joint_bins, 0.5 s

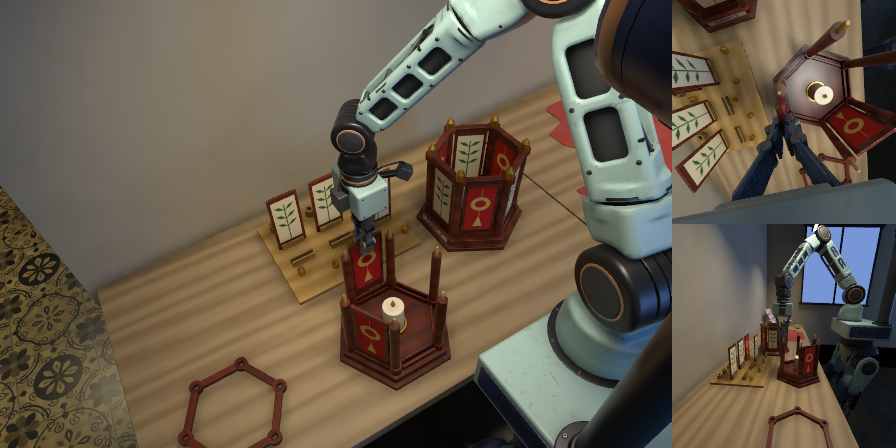R joints 10 33 39 116 -31 41 -42, 430 161 207, 0 1 -100, -100 0 0, 5. Torso joints 430. Base. Camera -135 446 984, 61 -25 -75, -48 -87 -10

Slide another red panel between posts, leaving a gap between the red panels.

127 126 128 133 128 125 130 0 128 128 128 128
